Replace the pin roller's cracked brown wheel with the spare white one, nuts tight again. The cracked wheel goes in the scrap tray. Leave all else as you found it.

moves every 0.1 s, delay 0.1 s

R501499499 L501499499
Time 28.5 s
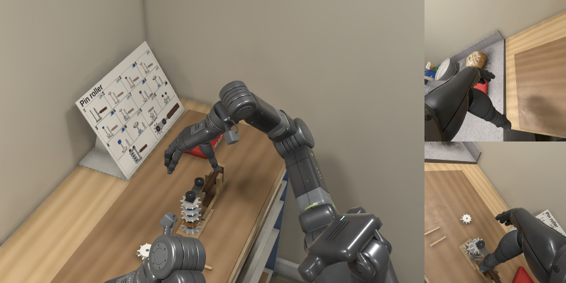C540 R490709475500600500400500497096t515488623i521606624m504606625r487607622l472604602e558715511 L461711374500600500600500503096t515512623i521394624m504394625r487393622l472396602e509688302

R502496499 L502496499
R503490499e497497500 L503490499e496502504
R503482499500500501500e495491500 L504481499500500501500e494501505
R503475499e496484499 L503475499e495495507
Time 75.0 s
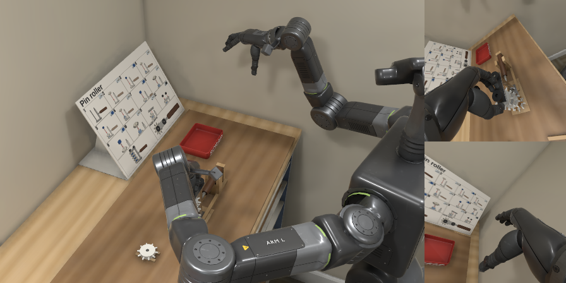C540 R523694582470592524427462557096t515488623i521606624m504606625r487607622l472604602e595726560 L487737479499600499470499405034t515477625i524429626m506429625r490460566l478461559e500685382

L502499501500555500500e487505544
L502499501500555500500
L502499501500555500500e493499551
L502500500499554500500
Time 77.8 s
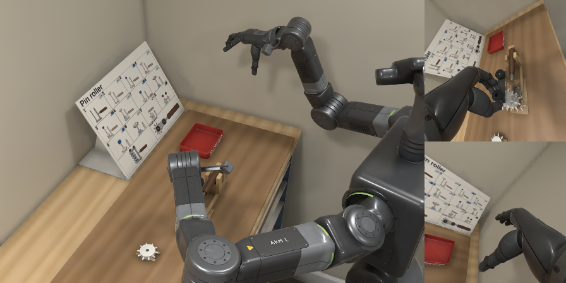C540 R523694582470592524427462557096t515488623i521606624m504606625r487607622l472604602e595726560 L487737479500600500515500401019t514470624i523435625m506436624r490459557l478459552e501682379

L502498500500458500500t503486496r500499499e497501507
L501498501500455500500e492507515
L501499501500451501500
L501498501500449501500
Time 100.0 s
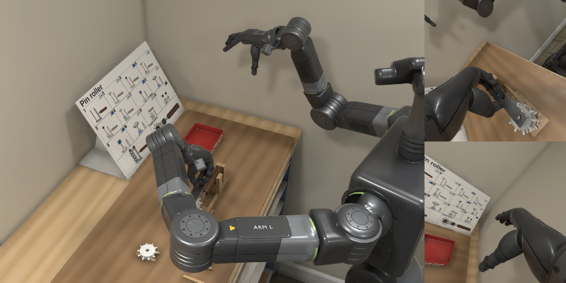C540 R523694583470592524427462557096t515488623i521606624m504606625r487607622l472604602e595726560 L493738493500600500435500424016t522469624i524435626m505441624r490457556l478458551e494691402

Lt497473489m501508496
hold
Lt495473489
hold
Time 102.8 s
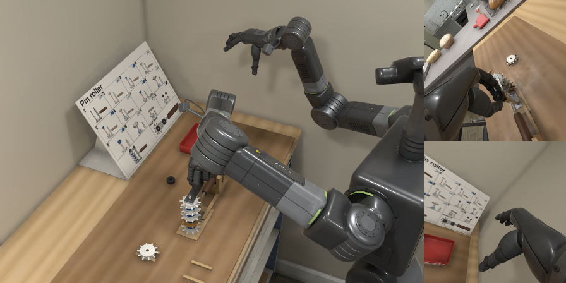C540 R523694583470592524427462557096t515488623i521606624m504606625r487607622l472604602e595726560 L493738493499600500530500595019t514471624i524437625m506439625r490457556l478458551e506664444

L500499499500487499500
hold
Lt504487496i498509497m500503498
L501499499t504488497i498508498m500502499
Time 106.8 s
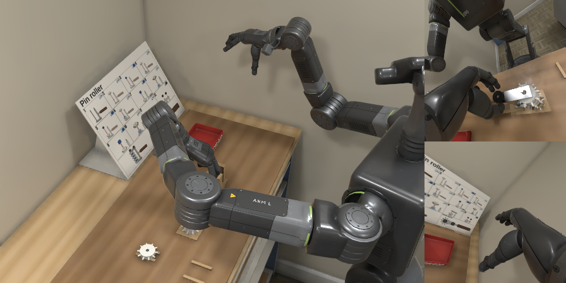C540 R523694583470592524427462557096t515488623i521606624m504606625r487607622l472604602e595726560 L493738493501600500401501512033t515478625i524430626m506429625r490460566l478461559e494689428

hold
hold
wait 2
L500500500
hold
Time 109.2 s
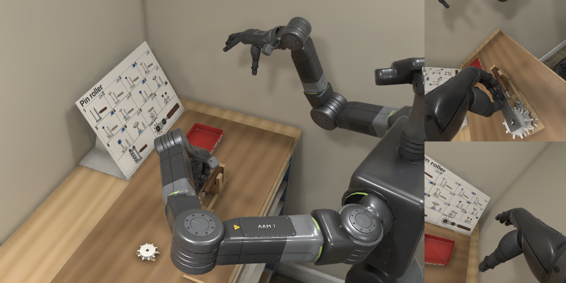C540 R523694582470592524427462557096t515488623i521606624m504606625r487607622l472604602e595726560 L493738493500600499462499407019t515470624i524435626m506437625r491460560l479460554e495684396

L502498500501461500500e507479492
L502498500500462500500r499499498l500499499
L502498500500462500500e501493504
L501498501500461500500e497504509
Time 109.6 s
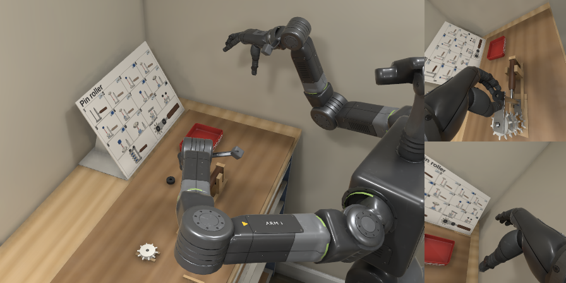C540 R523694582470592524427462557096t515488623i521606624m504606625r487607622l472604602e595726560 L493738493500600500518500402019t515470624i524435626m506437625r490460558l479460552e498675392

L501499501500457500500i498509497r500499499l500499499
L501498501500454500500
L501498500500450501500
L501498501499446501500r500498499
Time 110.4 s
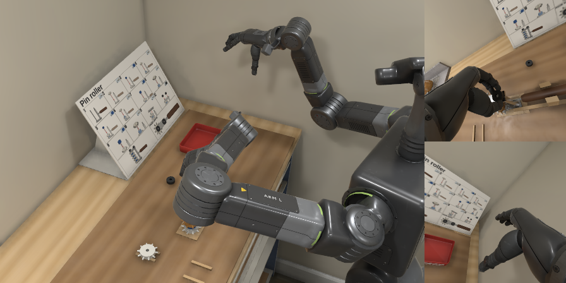C540 R523694583470592524427462557096t515488623i521606624m504606625r487607622l472604602e595726560 L493738493500600501600500496019t514470624i524435626m506437625r490457556l478458551e497670417

L502498499499444500500e513491546
L502499499499444500500e519483544
L502498499499444500500e520484540
L501498499499445499500e517491533
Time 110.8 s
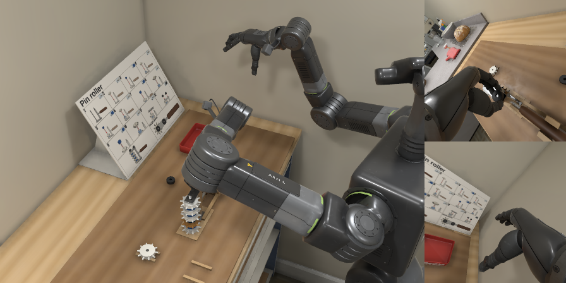C540 R523694583470592524427462557096t515488623i521606624m504606625r487607622l472604602e595726560 L493738493499600501574500567019t515470624i524436626m506437625r490457556l478458551e502666436

L501498499500450499500e511499525
L501498499500459499500e512495520
L501498499500475500500e510494514
L501498499500490500500
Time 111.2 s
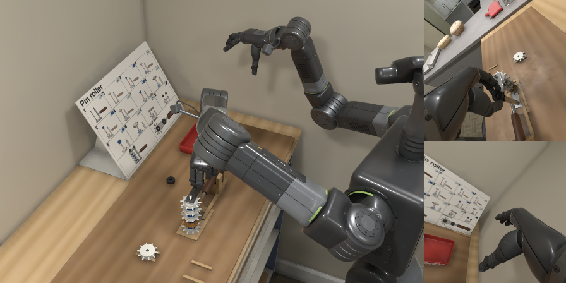C540 R523694583470592524427462557096t515488623i521606624m504606625r487607622l472604602e595726560 L493738493500600500514500599019t515470624i524435626m506437625r490457556l478458551e508663447

Lt503485496m500506498
Lt502488497i499507498m500505499
hold
L501498499500500500500m500505498
Lt502490497i499506498m500504498
Lt501496499i500503499m500502499
L501499499500501500500t500501500i500499500m500499500
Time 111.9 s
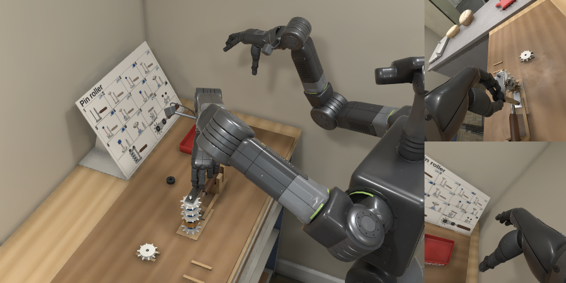C540 R523694583470592524427462557096t515488623i521606624m504606625r487607622l472604602e595726560 L493737493500600500505500600020t515471625i524435626m506436625r490457556l478458551e509663448

Lt500501500m500499500
L501498499500502500500t500502500i499498500m500498500
L500498499500512500500t500502500i500498500m500497500
L500499499500526500500t500505500i500495500m500495500
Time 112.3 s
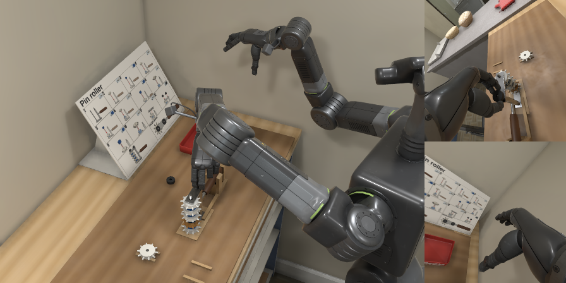C540 R523694583470592524427462557096t515488623i521606624m504606625r487607622l472604602e595726560 L493737493500600500508500600024t515473625i524433626m506435626r490457556l478458551e509662448

L501499499500540500500m500495500r500501502l501502503e502486489
L501499499500549500500i500497500r500502506l500502505
L501499499500553500500r500502504l500501504
L501499499500554500500r500502506l500501502e491494467
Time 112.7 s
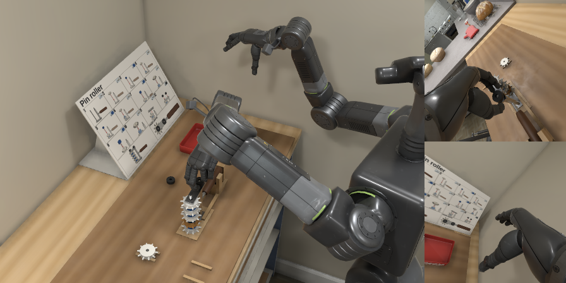C540 R523694583470592524427462557096t515488623i521606624m504606625r487607622l472604602e595726560 L493737493500600500562500579033t515477625i524429626m506429626r490458559l478460554e509658443

L501499499500555500500r500501505l500500502
L500499499500554500500r500501505
L501498499501554500500r500500502e485508450
L501499499501554500500r500500501l501500502e482519444
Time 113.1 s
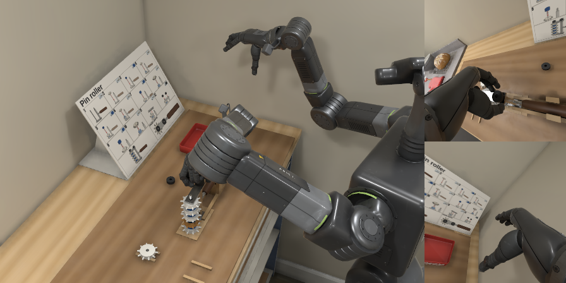C540 R523694583470592524427462557096t515488623i521606624m504606625r487607622l472604602e595726560 L493737493500600500599500513034t515477625i524429626m506429626r490460565l478460557e505656428

L501499499500555500500
L500500498500554500500
L500499499501551500500l500500501e497517453
L500499499501546500500l500500501
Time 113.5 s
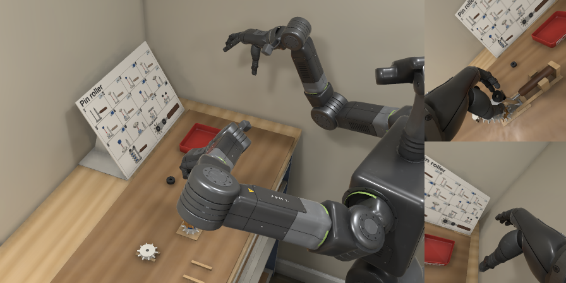C540 R523694582470592524427462557096t515488623i521606624m504606625r487607622l472604602e595726560 L493737493500600499580500440034t515477625i524429626m506429626r490460566l479461558e500663406

L500498500501543500500
L500499500500540500500
L500499500500538500500e496521487
L500499500500537499500e492533491
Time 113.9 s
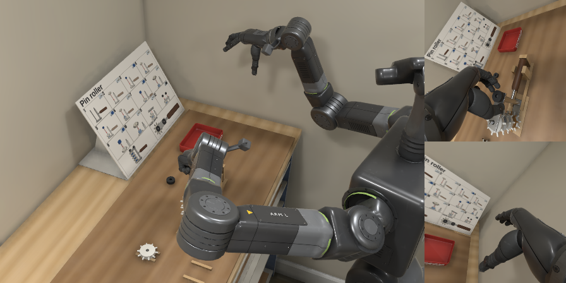C540 R523694582470592524427462557096t515488623i521606624m504606625r487607622l472604602e595726560 L493737493499600500532500405034t515477625i524429626m506429626r490460566l479461559e500669394

L500500500500537499500e490538498
L500500499500538500500
L501500499500542500500
L502499500500547500500
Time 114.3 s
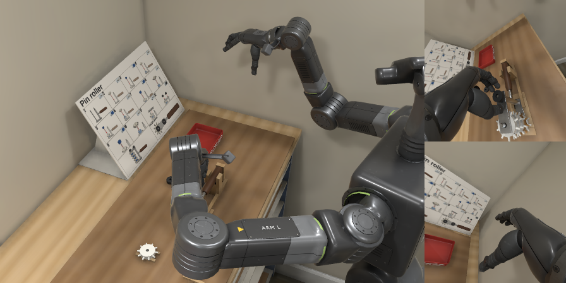C540 R523694582470592524427462557096t515488623i521606624m504606625r487607622l472604602e595726560 L493737493500600499480499402034t515477625i524429626m506429626r490460566l479461559e497682393

L502499501500550500500e492514535
L501499501500553500500
L501499501500554500500e496506549
L502499500500555500500
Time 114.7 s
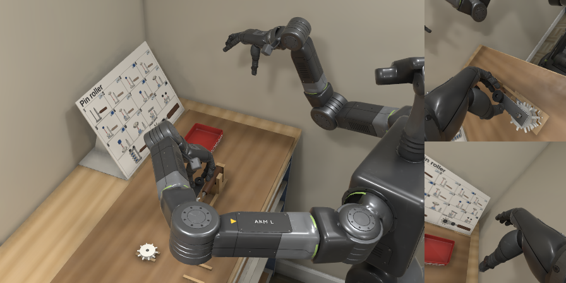C540 R523694582470592524427462557096t515488623i521606624m504606625r487607622l472604602e595726560 L493737493500600500420500439034t515477625i524429626m506429626r490460566l479461559e493688405

L502499500500553501500e502501553
L502499500500545501500
L501498500499534501500
L500498499499518501500
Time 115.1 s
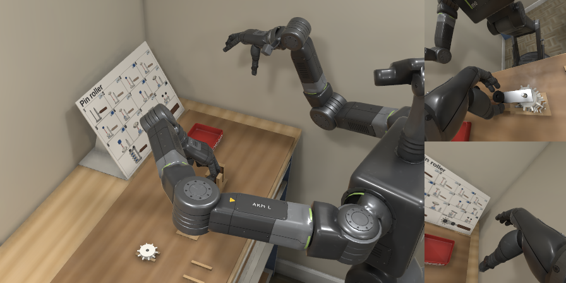C540 R523694583470592524427462557096t515488623i521606624m504606625r487607622l472604602e595726560 L493737493500600501400500503034t515477625i524429626m506429626r490460566l479461559e494689424

hold
hold
hold
L501500500t500497500i500503500m500502500
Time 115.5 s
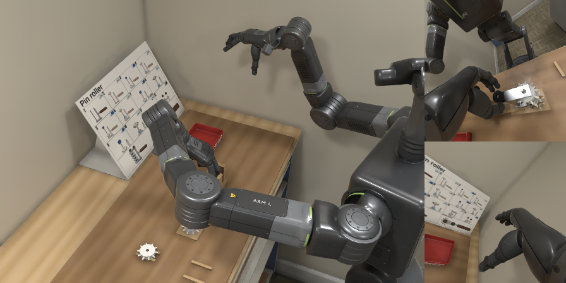C540 R523694582470592524427461557096t515488623i521606624m504606625r487607622l472604602e595726560 L493737493500600500401500513034t515477625i524429626m506429626r490460566l479461559e494689428

L501500500t500491500i500509500m500508500
L501500500500498500500t500493500i500507500m500506500
L501499499500496500500t501493499i499504499m500504499
L501499499500485500500t501489497i499505498m500504498r500500497l500500498e498497489
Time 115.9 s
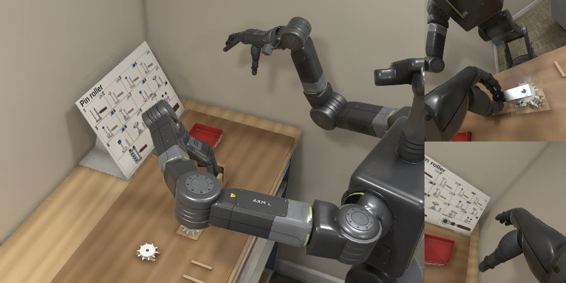C540 R523694583470592524427462557096t515488623i521606624m504606625r487607622l472604602e595726560 L493738493500600500401500512022t515472625i524435626m506435626r490460566l479461559e494689428

L501499499500472500500t502486495i499506497m500505497
L501498499500458500500t502487496i499507498l501500497
L502499499500450500500t502490498m500504499r500500497e497498453
L501498499501446501500t502489498m500504499l501499498
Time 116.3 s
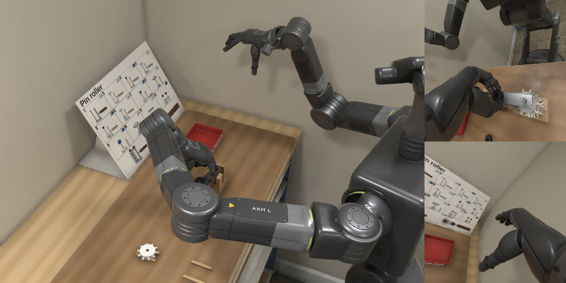C540 R523694583470592524427462557096t515488623i521606624m504606625r487607622l472604602e595726560 L493738493500600499405499468020t514470624i524435625m506436624r490460563l479461557e493689419

L501498499501445501500t503488497i499508499m500505499r500500497l500500498
L502498499501446500500t504485496i499508498m500506498r500500497l500500498e506490457
L502498500501447500500l500500498e509480463
L501498500501453500500r500499497l500499498
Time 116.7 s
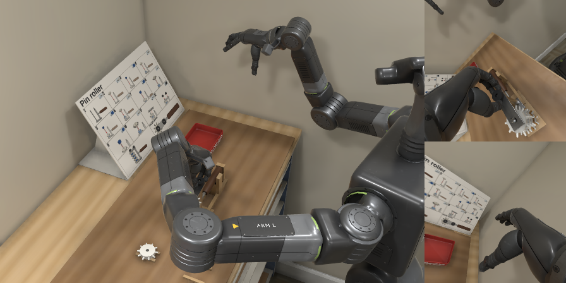C540 R523694582470592524427462557096t515488623i521606624m504606625r487607622l472604602e595726560 L493738493499600499454499411019t514470624i524435626m506436625r490460560l479460554e494686400

L502498500501459500500l500499498e508479485
L502498500501461500500
L502498500501462500500
L502499500500462501500r499499499l500499499e501493503
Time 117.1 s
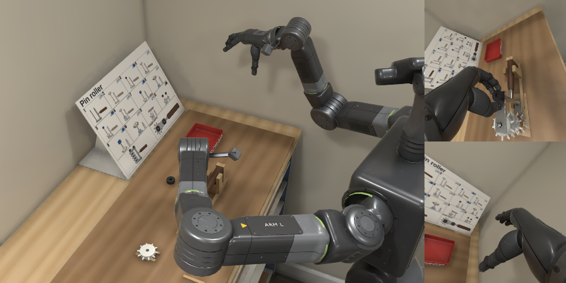C540 R523694582470592524427462557096t515488623i521606624m504606625r487607622l472604602e595726560 L493738493500600500511500401019t514470624i525435625m506436625r491459557l479459552e498678392

L501499501500461501500e497502509
L501499501500457501500
L501498501500454500500i498508498r500498499
L501498501499450500500
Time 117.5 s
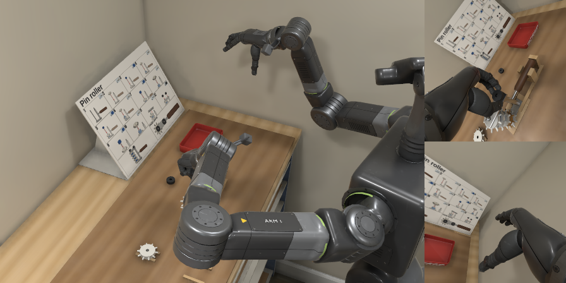C540 R523694582470592524427462557096t515488623i521606624m504606625r487607622l472604602e595726560 L493738493500600500563500422019t514470624i524435625m506436625r490458556l478458551e498676395

L501498501499446501500
L501498501499445501500t505485496e501487554
L501499500499444501500
L501498500499444501500e506494553
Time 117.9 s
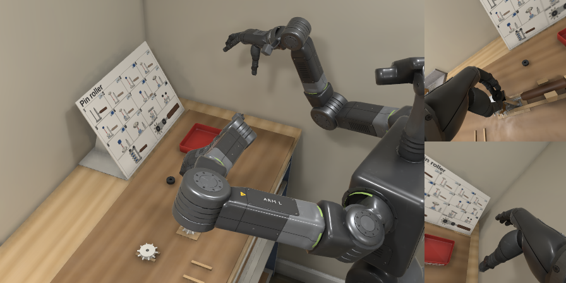C540 R523694582470592524427462557096t515488623i521606624m504606625r487607622l472604602e595726560 L493737493500600501599500486019t514470624i524435626m506436625r490457556l478458551e497672412

L501499500499445500500e510494551
L501499500499445500500e514489547
L501498499499444500500e518485544
L501499499499444500500e519486540
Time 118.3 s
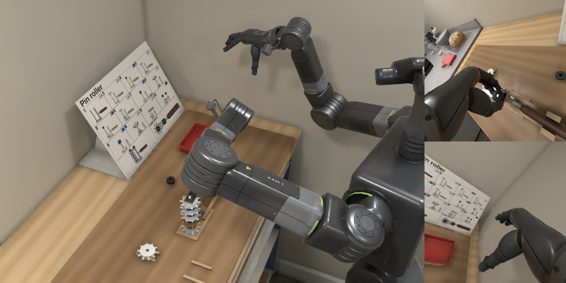C540 R523694583470592524427462557096t515488623i521606624m504606625r487607622l472604602e595726560 L493737493500600501580500559019t515470624i524435626m506436625r490457556l478458551e500668432

L501499499499445500500e516493533
L501498499499451500500e512498525
L501499499499459500500e513495521
L501498499500474500500e511492514
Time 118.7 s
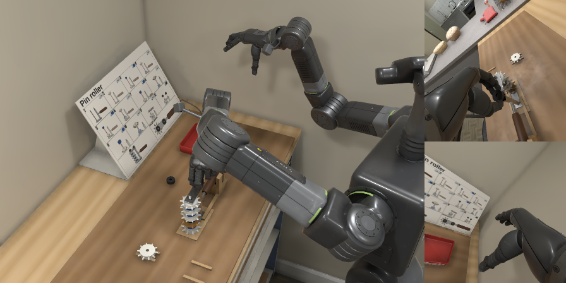C540 R523694583470592524427462557096t515488623i521606624m504606625r487607622l472604602e595726560 L493737493499600500520500598019t515470624i524435626m506437625r490457556l478458551e506664445

hold
Lt503487496m500504499
L500499498t503486495m500505498
Lt503487496
Lt502492498i499505499m500503499
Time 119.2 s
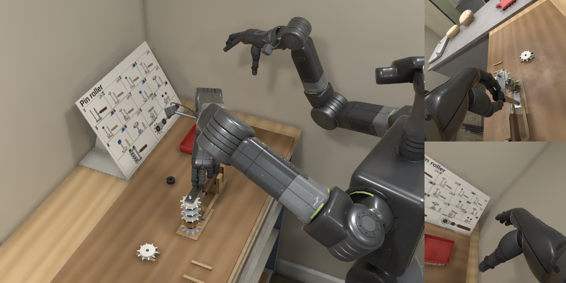C540 R523694583470592524427462557096t515488623i521606624m504606625r487607622l472604602e595726560 L493737493499600500505500600020t515470624i524435626m506437625r490457556l478458551e509662448

Lt500498500i500501500m500501500
L500498499500501500500t500501500i500499500m500499500
Lt500501500i500498500m500498500
L501499499500507500500t500501500i500497500m500497500
L501499499500519500500t500502500i500497500m500497500
L501499499500533500500t501506500i500496500m500493500r500502502l500501502e502489492
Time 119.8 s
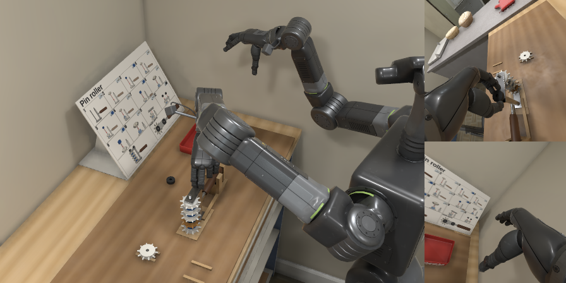C540 R523694583470592524427462557096t515488623i521606624m504606625r487607622l472604602e595726560 L493737493499600500509500600024t515473625i524433626m506435625r490457556l478458551e509662448

L501499499500544500500t500505500m500494500r500501504l501502503
L501499499500552500500t500503500m500497501r500502507l501502506
L501499499500555500500l500501504
L501499498500555500500m500501500r500500504e489497464
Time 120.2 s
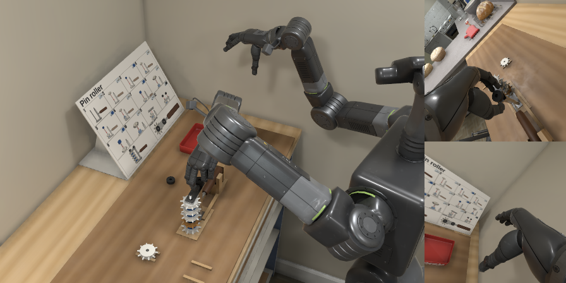C540 R523694583470592524427462557096t515488623i521606624m504606625r487607622l472604602e595726560 L493737493499600500562500579034t515478625i524429626m506428625r490458560l479460554e509657442

L500499499500554500500r500500502l500500502
L500499499500554500500r500500502l501501502
L501498499500554500500l501501502e484513448
L501499499500555500500r500500502
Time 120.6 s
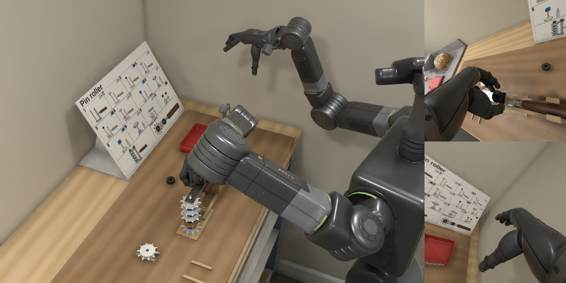C540 R523694583470592524427462557096t515488623i521606624m504606625r487607622l472604602e595726560 L493737493500600500599500513034t515478625i524429626m506429625r490459564l478461558e504656426

L500499499500555500500r500501501l500500501
L500499499500553500500r500501501
L501499499500549500500e498516457
L501499499501546500500
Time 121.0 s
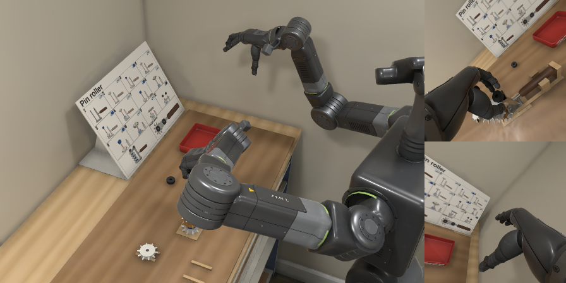C540 R523694582470592524427462557096t515488623i521606624m504606625r487607622l472604602e595726560 L493737493499600499580500440034t515478625i524429626m506429625r490460566l479461559e500664404

L500499500501541499500
L500499500500538499500
L500499501500537499500e493528490
L500499500500537500500e490539494
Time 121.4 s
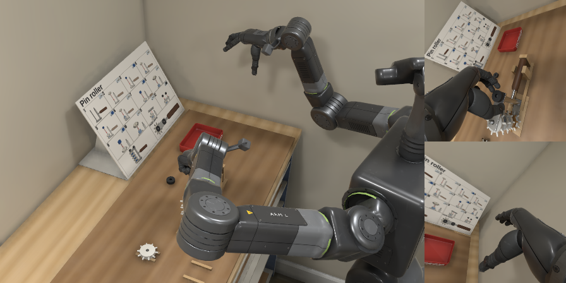C540 R523694582470592524427462557096t515488623i521606624m504606625r487607622l472604602e595726560 L493737493499600499532500405034t515478625i524429626m506429625r490460566l479461559e500670394

L500500499500539500500
L501499499500542500500
L501499500500545500500
L501499500500549500500
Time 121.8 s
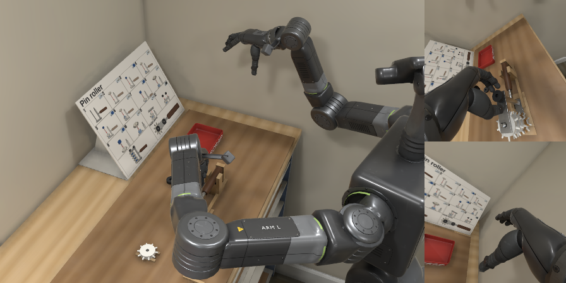C540 R523694582470592524427462557096t515488623i521606624m504606625r487607622l472604602e595726560 L493737493499600499478499402034t515478625i524429626m506429625r490460566l479461559e496683394

L502499501500552500500e492512539
L502499501500555500500
L502499500500555500500e498503551
L501499500500554500500
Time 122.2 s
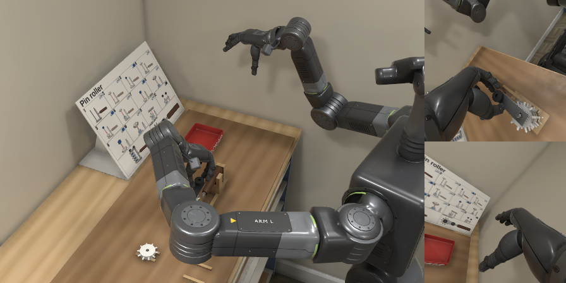C540 R523694582470592524427462557096t515488623i521606624m504606625r487607622l472604602e595726560 L493737493499600500419499441034t515478625i524429626m506429625r490460566l479461559e493688408

L501499500499548501500
L502499500499540501500
L501499499499525501500
hold
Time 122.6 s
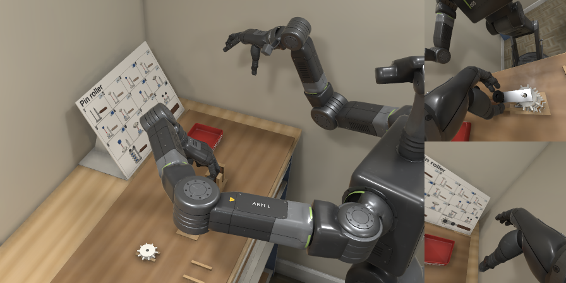C540 R523694583470592524427462557096t515488623i521606624m504606625r487607622l472604602e595726560 L493737493500600501400500505034t515478625i524429626m506429625r490460566l479461559e494689426

hold
hold
L501499500
Lt500494500i500507500m500505500
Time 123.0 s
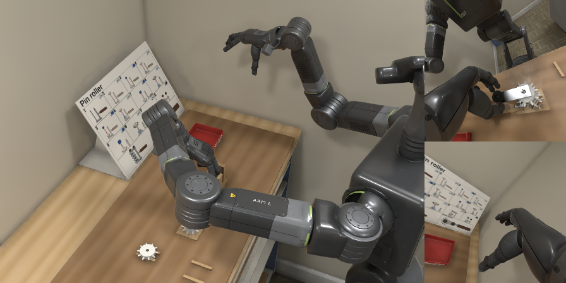C540 R523694582470592524427461557096t515488623i521606624m504606625r487607622l472604602e595726560 L493737493500600500401500513034t515478625i524429626m506429625r490460566l479461559e494690429

Lt500488500i500512500m500510500
L501499500500499500500t500496499i499503499m500501499
L501499499500498500500t501491498i499504499m500504499r500500498l500499499e500496500
L501499499500492500500t501486495i498506497m500505497r500500497l501500497
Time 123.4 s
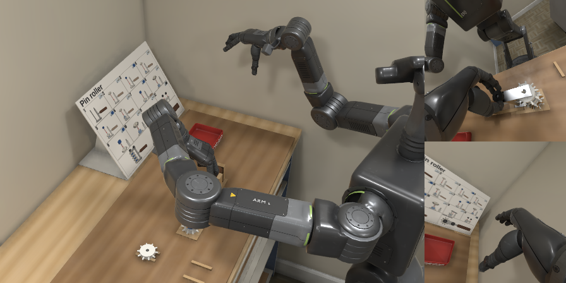C540 R523694583470592524427462557096t515488623i521606624m504606625r487607622l472604602e595726560 L493737493500600500401500513022t515472625i524436626m506435625r490460566l479461559e494689429

L501498499500480500500t501484496i499509498m500507498
L501498500500466500500t502485496r500500497l501499497
L501498499501454501500r500500497l501499497e496498456
L502498499501447501500t502490497i499506498m500504499
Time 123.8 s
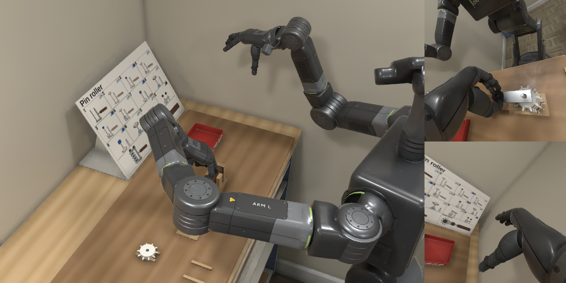C540 R523694583470592524427462557096t515488623i521606624m504606625r487607622l472604602e595726560 L493737493500600499401500487020t514470624i524435626m506435624r490460563l479461557e493689422

Re501500501 L501498499501445500500r500500497l500500498e502493450
L501498500501445499500t503488497i498507498m500505498l500500498
L501498500501446500500t503486496m500506498r500499497l500500498
L501498500501449500500i498508498l500499498e509480468
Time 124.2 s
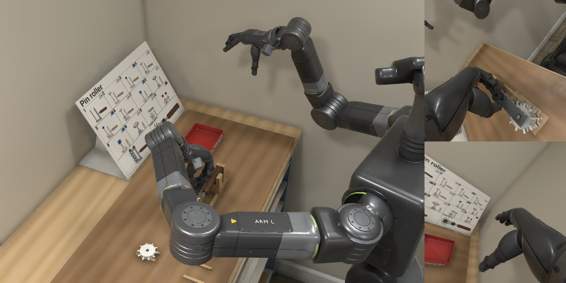C540 R523694582470592524427462557096t515488623i521606624m504606625r487607622l472604602e595726560 L493737493500600499437499423020t514470624i524435625m506435625r490460559l479460554e494687402

L502498500501455500500
L502498500501460500500r499499499
L502498501500462500500
L501498500500461500500r499499499l500499499
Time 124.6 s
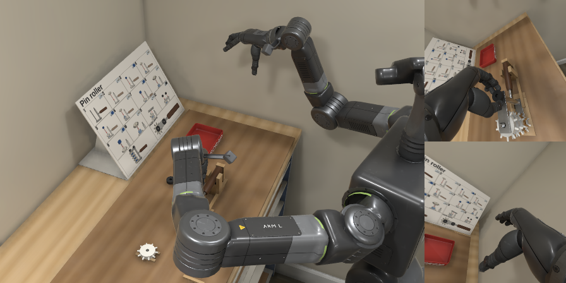C540 R523694582470592524427461557096t515488623i521606624m504606625r487607622l472604602e595726560 L493737493499600500496500400020t515470624i524435626m506436625r490459557l479459552e497679392

L501498500500462500500e500496505
L501498500500460500500e497502511
L501498500500456500500r500498499
L501498500500451501500
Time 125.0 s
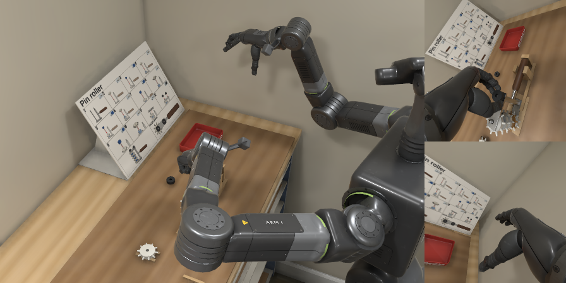C540 R523694582470592524427462557096t515488623i521606624m504606625r487607622l472604602e595726560 L493737493500600500548500412020t515470624i524435626m507436625r490458556l478458551e498676393

L501498501500448501500
L501498501500446500500
L501498500500444500500e503487555
L501498500500445500500
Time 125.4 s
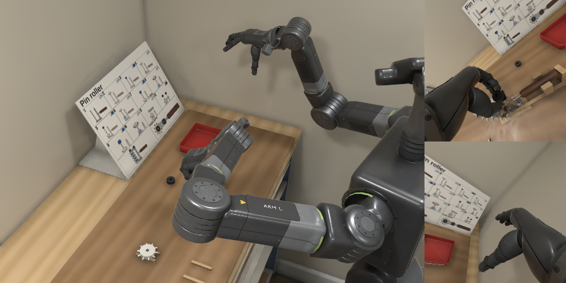C540 R523694582470592524427462557096t515488623i521606624m504606625r487607622l472604602e595726560 L493737493500600500594500466020t515470624i524435626m507436625r490457556l478458551e497672409

L501498500500445500500
L501499500500445500500e511492548
L501499499499445500500e517484546
L501498499499445500500e519483541
